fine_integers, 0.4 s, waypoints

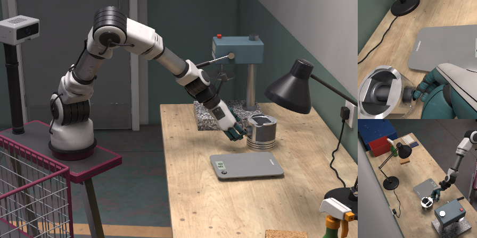R 648 -575 79, 80 -5 -60, -44 -73 -53, 46, tips 15 15 124, 21 75 125, 4 78 125, -12 78 122. Camera -971 -1699 894, 70 61 -37, 66 -75 1
64784,-57530,7911,-23816,9733,-12248,4638,1489,1538,12422,2075,7534,12539,372,7817,12546,-1246,7815,12167

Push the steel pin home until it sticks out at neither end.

65421,-57567,7870,-23811,9757,-12229,5048,1534,1514,12420,2075,8334,12539,377,7855,12543,-1243,7807,12163
